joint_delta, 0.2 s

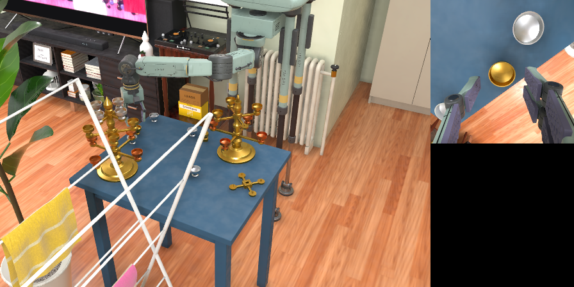R joints -10 104 94 82 75 88 -121, 726 -301 72, 0 0 -100, 77 -64 0, 57. Torso joints 616. Base. Camera 2012 763 1044, -73 -39 -56, -47 88 0

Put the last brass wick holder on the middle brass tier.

R498489510506510487498500 B500500500
